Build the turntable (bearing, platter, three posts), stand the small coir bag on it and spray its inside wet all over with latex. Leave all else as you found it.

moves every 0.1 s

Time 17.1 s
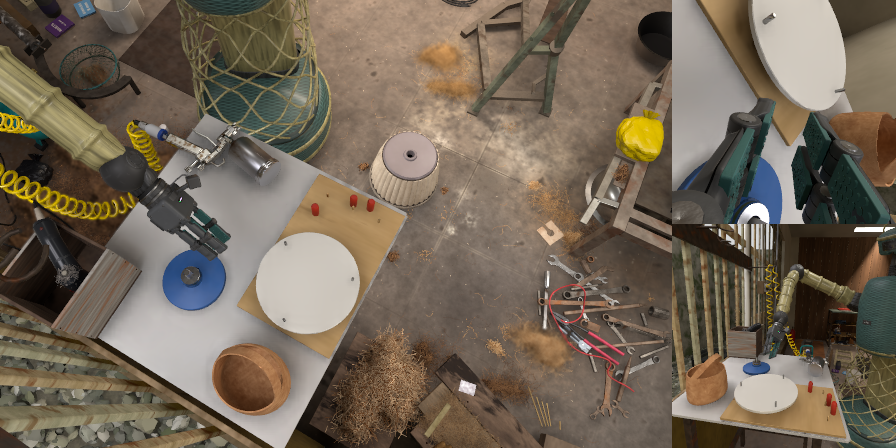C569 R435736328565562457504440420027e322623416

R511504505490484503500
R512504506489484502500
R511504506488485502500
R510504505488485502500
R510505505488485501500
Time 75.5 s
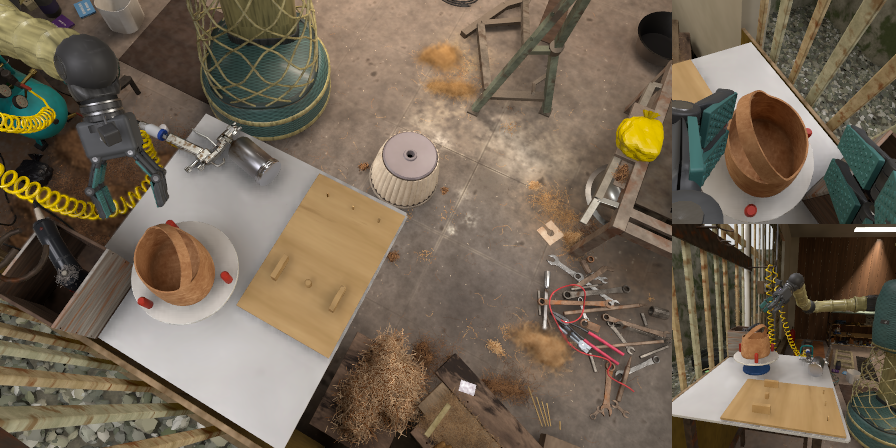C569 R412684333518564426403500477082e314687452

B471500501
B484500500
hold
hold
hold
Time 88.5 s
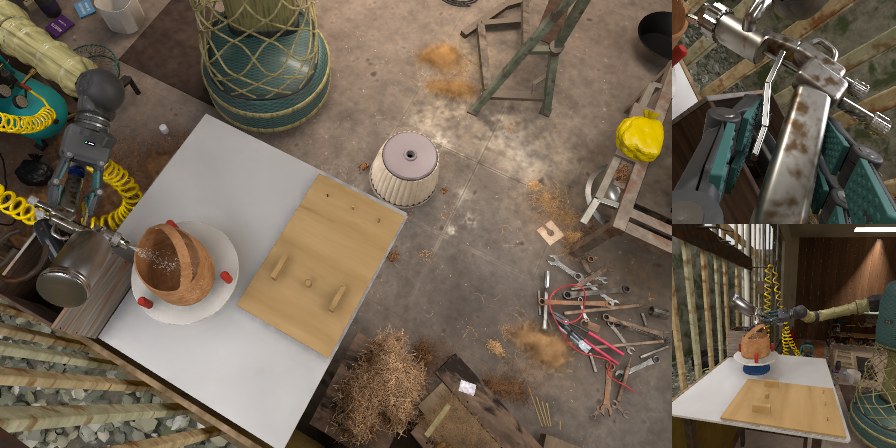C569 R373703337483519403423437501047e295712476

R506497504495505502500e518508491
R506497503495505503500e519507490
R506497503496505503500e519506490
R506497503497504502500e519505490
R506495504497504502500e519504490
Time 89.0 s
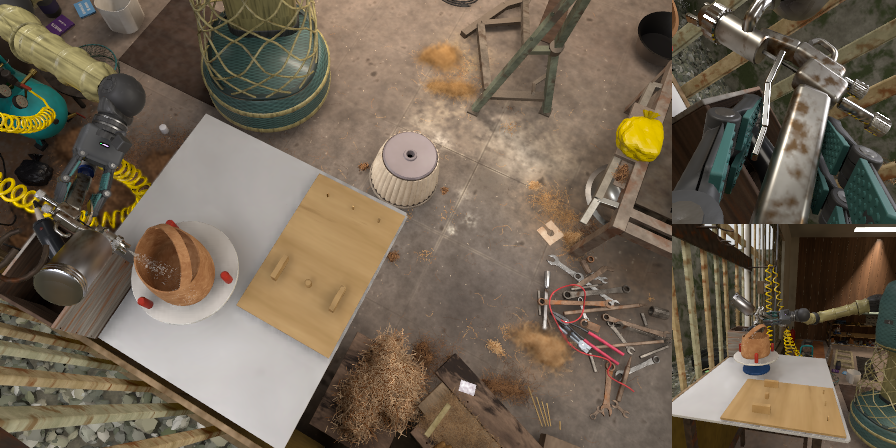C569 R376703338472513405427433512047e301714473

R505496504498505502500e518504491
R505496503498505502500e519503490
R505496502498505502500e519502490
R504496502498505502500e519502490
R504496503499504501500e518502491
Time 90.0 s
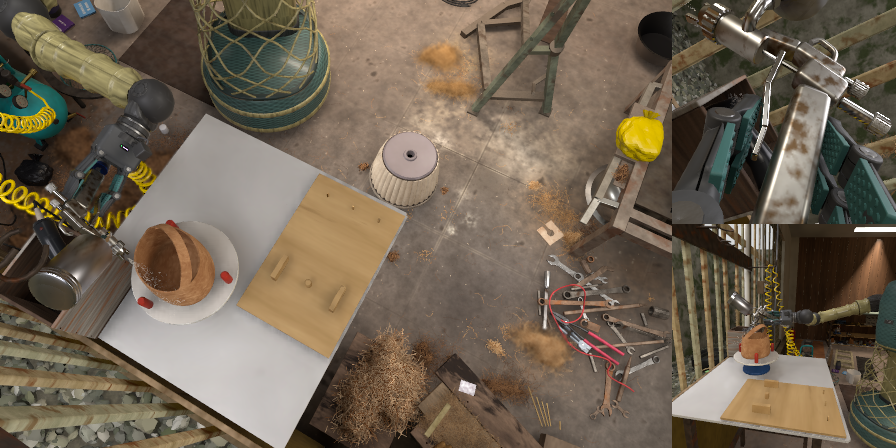C569 R381701339454510411437426524047e312713466

R504494504498503503500
R505493506498503504500
R506493508499504505500
R508492510500505506500
R508492512499506506500
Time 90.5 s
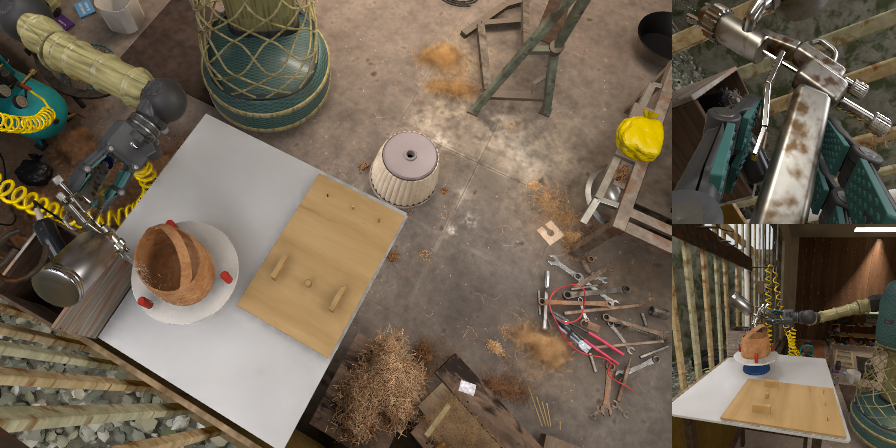C569 R383699342447506415447420528047e317711464

R508491513499506507500
R509491513499506507500
R508491512499506506500
R507493512499505506500
R506494510500504505500
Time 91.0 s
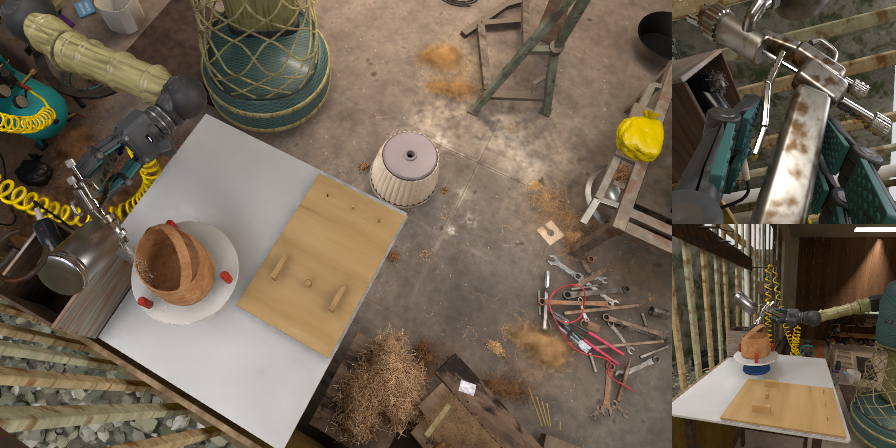C569 R387696348438499422461413532047e322708461

R505494507499504504500
R503495504
hold
hold
R500498502498500500500
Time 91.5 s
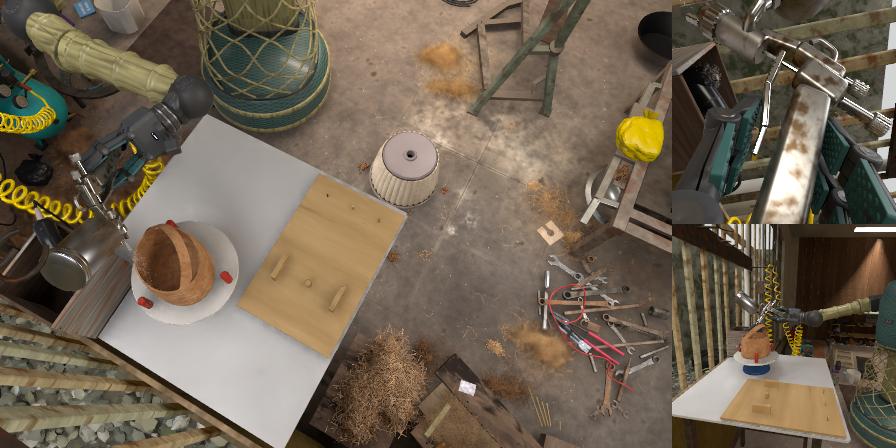C569 R389694349435497424466412532047e324706460

hold
hold
R500498502
hold
R500497503499501501500
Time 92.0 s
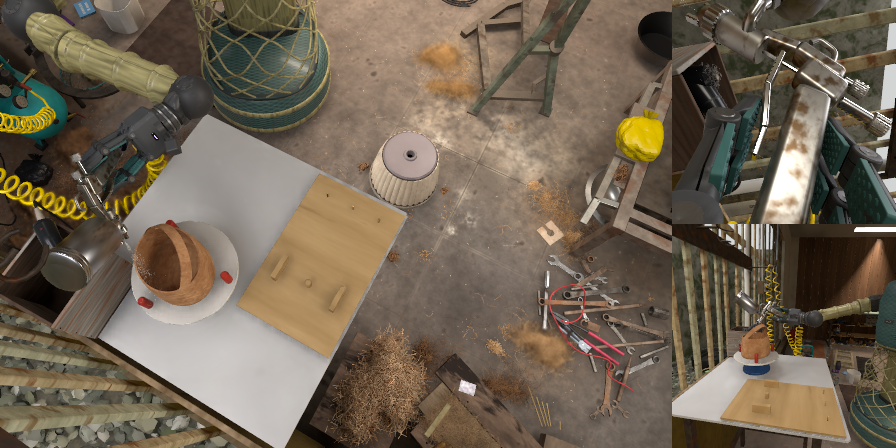C569 R389695349435497424466412532047e324706460

R501495503501502502500
R502493502503502501500
R502492502504502501500
R501491501504501501500
R500490500504501500500e512500496
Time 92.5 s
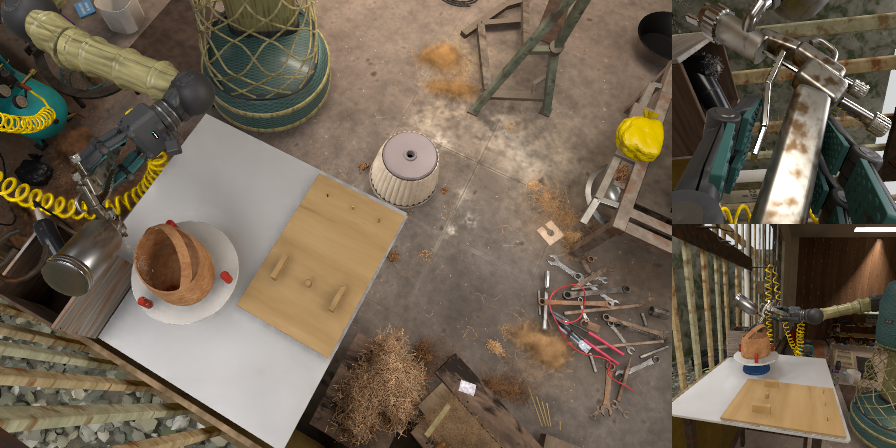C569 R389692349433502426471408524047e325703458

R500490499505501500500
R501492499505501500500
R500493500503501500500
R499493500502501499500
R499494499501500499500
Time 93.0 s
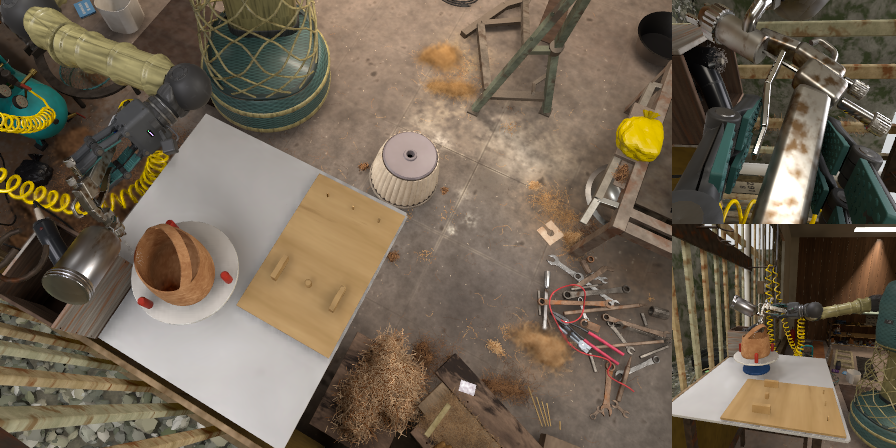C569 R389689348432510428471405514047e327701457

R498495499500498498500
R496498499500496496500
R492499498499495494500
R491500496499493493500
R490500495499492493500
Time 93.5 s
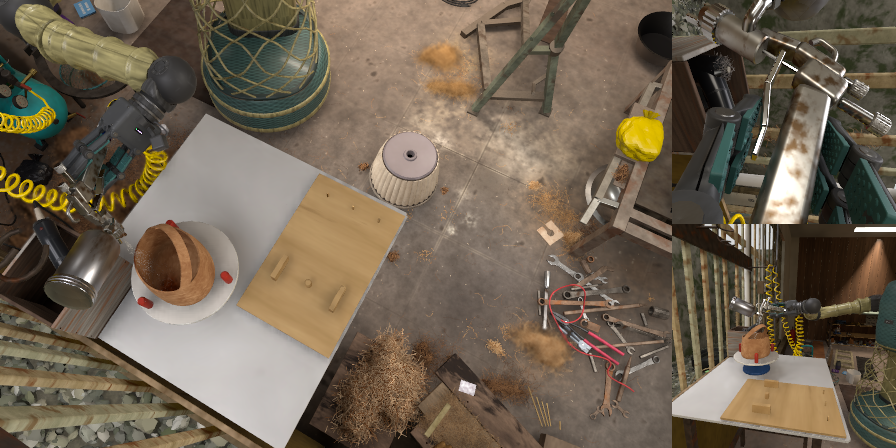C569 R386689345439518423463407507047e322701459

R489501495499491492500
R489502494498491492500e488512508
R489502494498491492500e490512507
R491502494499492493500e492510506
R493501496499493495500
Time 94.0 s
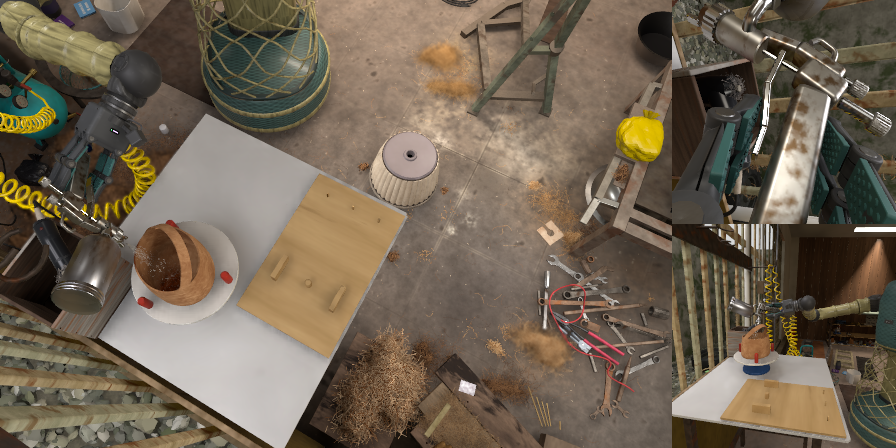C569 R380691341457526414451413499047e311705464

R494499497498494496500
R495499498498495497500
R494499499498495497500
R494499500498495497500
R495498500498496497500
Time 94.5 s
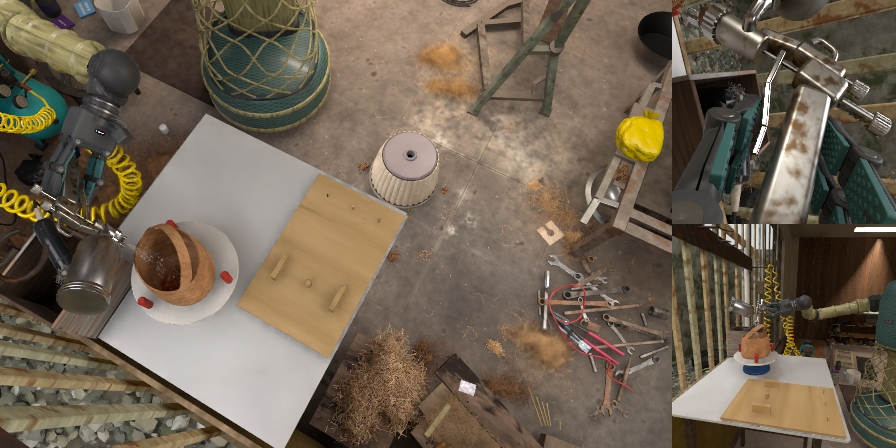C569 R377692339468527409447415493047e304706468

R495498500498496498500
R496499500497495498500
R496499501497495498500
R495498500498496498500
R496498499499496498500e502505500
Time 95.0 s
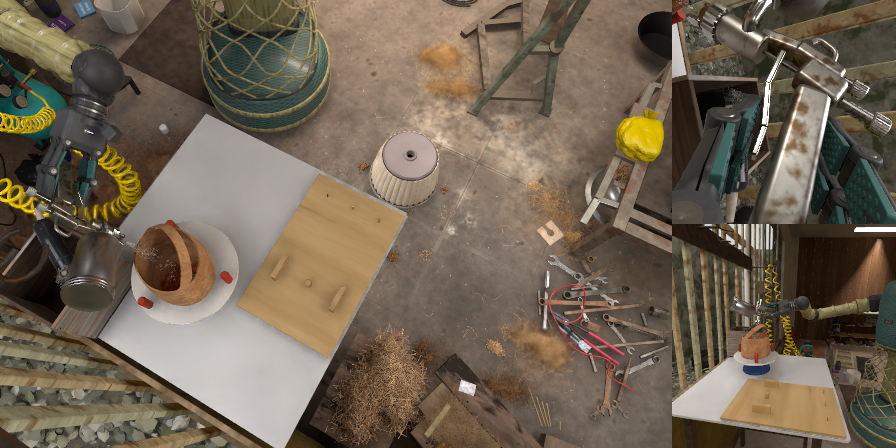C569 R374693338477527407446416489047e299706472

R497498498499495497500e502505500
R497499498499495497500
R496497498499495498500
R498498497500495498500
R499497496500495498500
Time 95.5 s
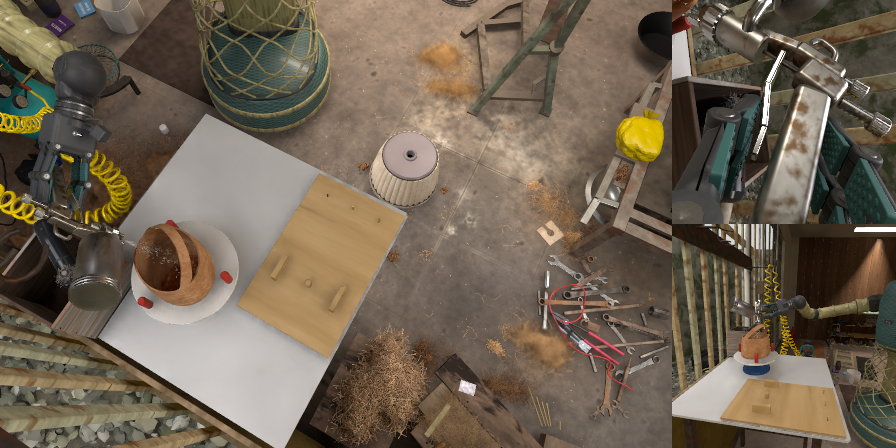C569 R372693335487529405446418482047e295705474

R500498496500495497500e506501496
R499498497501495498500e506501496
R499497496502495498500
R500497495502495498500
R501497495502495498500
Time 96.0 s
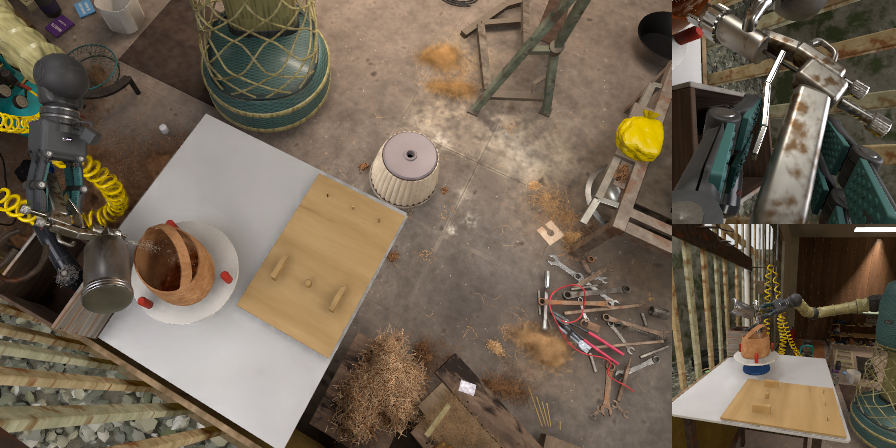C569 R372693332497534406447420472047e293703475

R501497496502495499500e510498492
R499487495506497501500e515487486
R497478494511500503500e522474479
R496471493513501504500e526469477
R497474495511500503500e527474478
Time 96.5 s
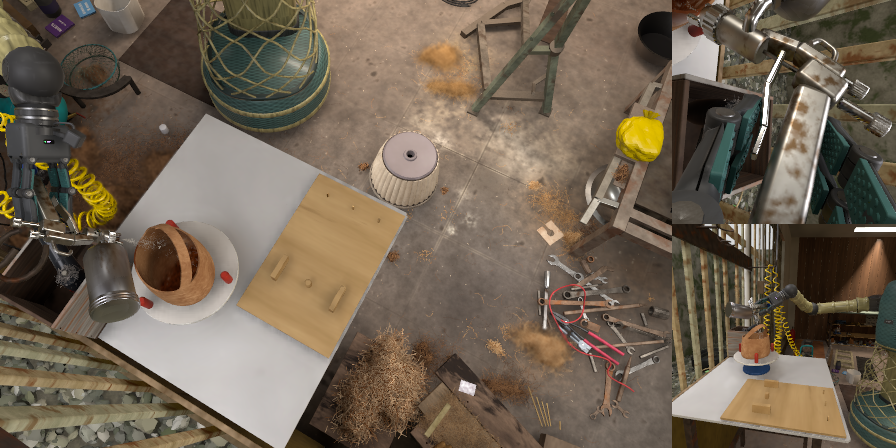C569 R371687327498551414454423455047e297691469

R498484498505500501500e520487485
R499493501500501498500e515500490
hold
hold
hold
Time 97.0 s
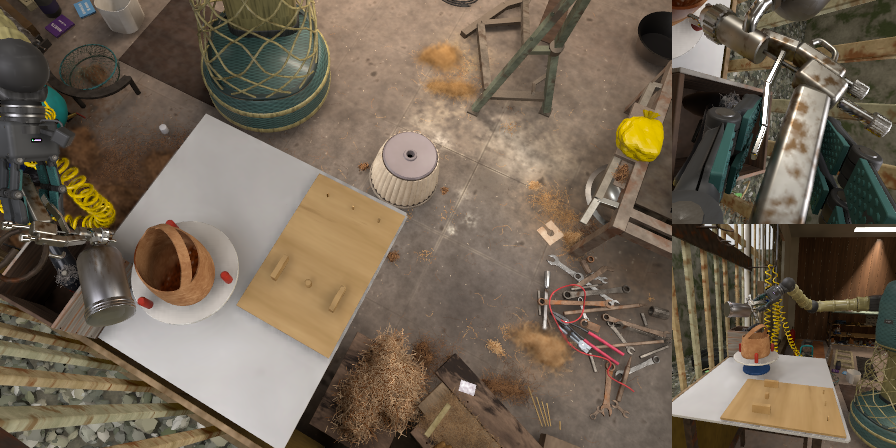C569 R370683326497556417455426451047e300687467

hold
hold
hold
hold
hold
